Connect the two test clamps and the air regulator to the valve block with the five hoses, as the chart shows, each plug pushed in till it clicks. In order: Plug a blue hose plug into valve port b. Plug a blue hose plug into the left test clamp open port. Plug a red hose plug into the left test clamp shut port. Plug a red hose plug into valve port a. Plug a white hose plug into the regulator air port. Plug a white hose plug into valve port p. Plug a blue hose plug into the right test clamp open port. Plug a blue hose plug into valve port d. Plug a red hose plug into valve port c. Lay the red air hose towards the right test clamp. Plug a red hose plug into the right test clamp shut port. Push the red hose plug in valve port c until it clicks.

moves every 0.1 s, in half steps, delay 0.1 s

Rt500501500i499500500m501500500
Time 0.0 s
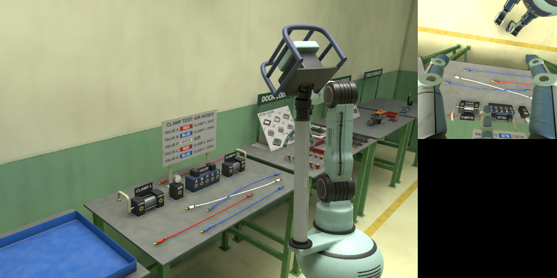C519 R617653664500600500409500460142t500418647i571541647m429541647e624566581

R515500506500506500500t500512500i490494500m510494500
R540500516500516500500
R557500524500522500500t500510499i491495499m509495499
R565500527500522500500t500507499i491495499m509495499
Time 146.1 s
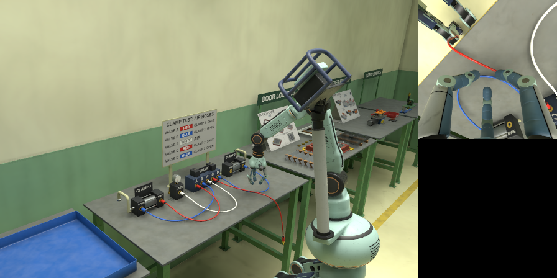C519 R568709686500600500409500542033t500476647i521512647m478512647e627593652

hold
hold
hold
hold
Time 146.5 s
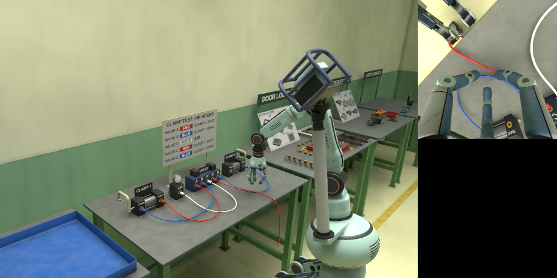C519 R568709686500600500409500542033t500476647i521512647m478512647e627593652

hold
hold
hold
hold
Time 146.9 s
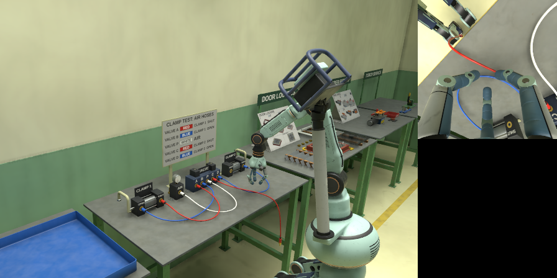C519 R568709686500600500409500542033t500476647i521512647m478512647e627593652

hold
hold
hold
hold
R502502498500516500500
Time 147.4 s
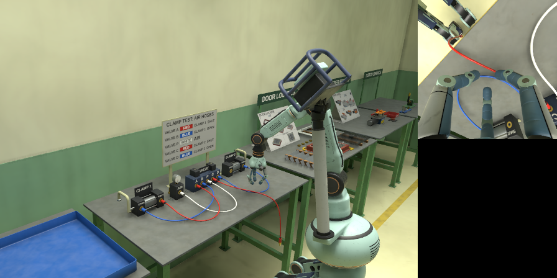C519 R568709686500600500409500542033t500476647i521512647m478512647e627593652

R506504497500532500500
R506504497500538500500
R506504499500538500500
R506504499500538500500
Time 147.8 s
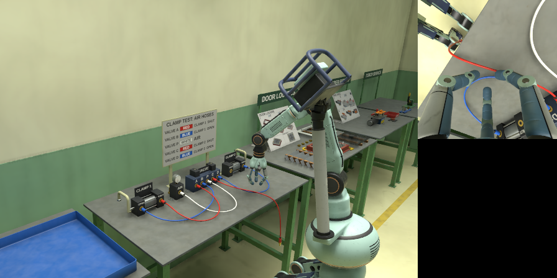C519 R569710686500600500421500561033t500476647i521512647m478512647e628592652

R506504497500538500500
R506504497500538500500
R506504497500536500500
R505504497500536500500
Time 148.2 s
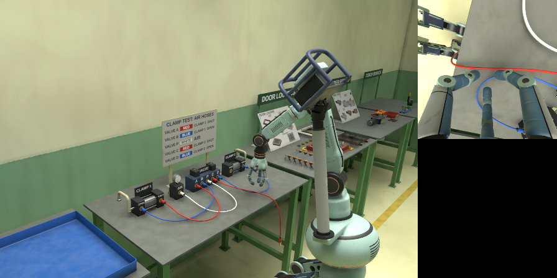C519 R570711685500600500442500582033t500476647i521512647m478512647e628592652

R505504497500538500500
R506504497500538500500
R506504497500538500500
R505506497500536500500
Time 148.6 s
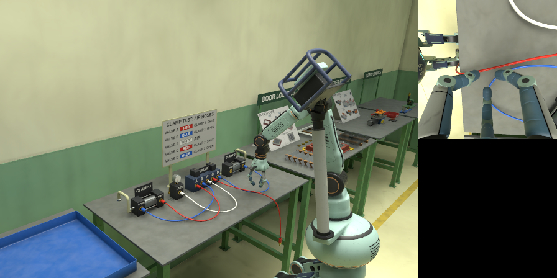C519 R572712684500600500468500595033t500476647i521512647m478512647e629592652

R504506499500536500500
R504504499500538500500
R505504497500538500500
R505504497500536500500
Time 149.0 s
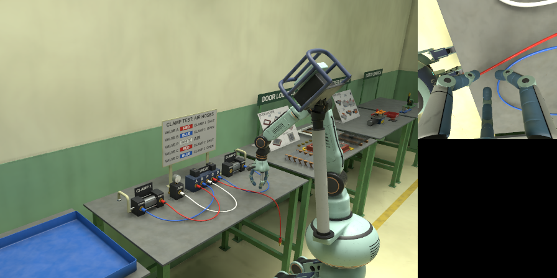C519 R573713684500600500497500600033t500476647i521512647m478512647e629592652

R505504497500536500500
R506504497500538500500
R506504499500538500500
R504504499500536500500
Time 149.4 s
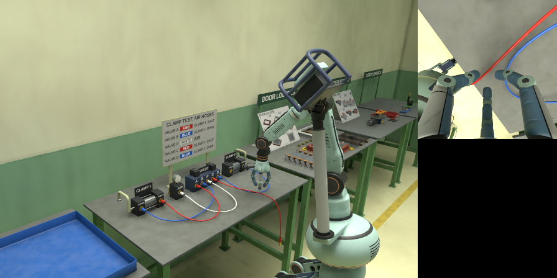C519 R574714683500600500525500597033t500476647i521512647m478512647e629592651

R504504499500538500500
R504504499500538500500
R504504499500536500500
R505506497500538500500
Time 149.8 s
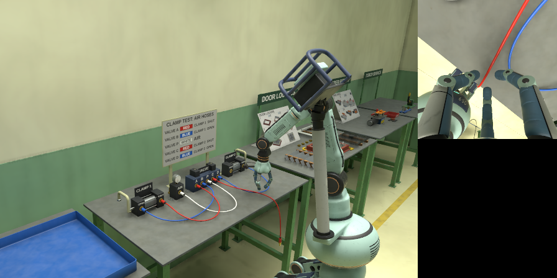C519 R575715683500600500552500585033t500476647i521512647m478512647e629592651

R505506497500538500500
R504504499500538500500
R504504499500536500500
R502504498500536500500
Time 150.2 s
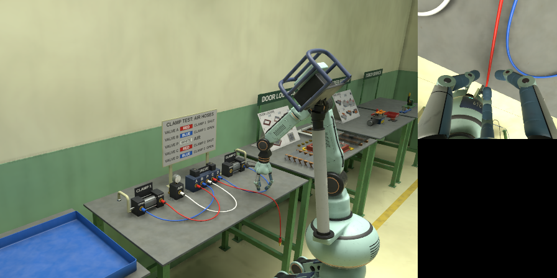C519 R576716682500600500574500567033t500476647i521512647m478512647e629592651

R502504498500538500500
R504504499500538500500
R504504499500538500500
R504504499500536500500
